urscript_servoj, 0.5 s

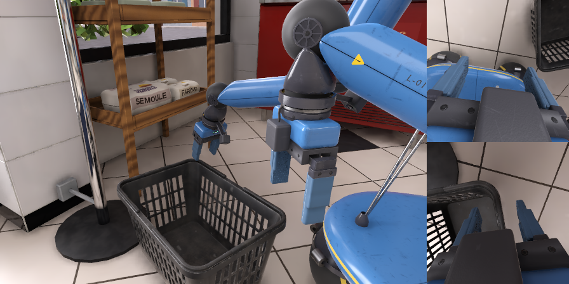R joints 44 14 65 -9 -60 24, 421 -586 276, 14 -32 -94, -91 -42 0, 60. L joints -42 11 104 0 -115 42, 386 -56 451, 0 0 -100, 0 -100 0, 94. Torso joints 259. Camera 582 275 691, -20 -90 -40, -98 22 -1
servoj([0.7689, 0.2466, 1.1397, -0.1504, -1.0559, 0.4248]) # right
rq_move(92) # right
servoj([-0.7257, 0.1922, 1.8158, 0.0002, -2.0077, 0.7271]) # left
rq_move(0) # left
set_torso([0.259])

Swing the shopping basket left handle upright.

servoj([0.7731, 0.3104, 0.9549, -0.1805, -0.9187, 0.4703]) # right
rq_move(193) # right
